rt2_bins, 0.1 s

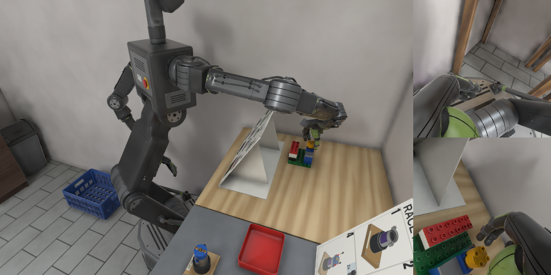R 487 -426 872, 12 -2 -99, 39 92 3, 52, tips 15 13 124, 24 80 125, 6 80 125, -10 41 64, -22 39 58. L -9 111 556, -35 -70 -63, -94 27 21, 96, tips 15 12 123, 21 -106 124, 4 -106 125, -12 -107 122, -28 -104 102. Base. Camera -343 -955 1464, 43 73 -53, 85 -53 -4

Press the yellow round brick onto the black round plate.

0 128 128 139 127 129 127 116 128 128 128 128 128 128 128 128 128 128 128 128 128 128 128 128 128 128 128 128 128 0 128 128 128 128 128 128 128 128 128 128 128 128 128 128 128 128 128 128
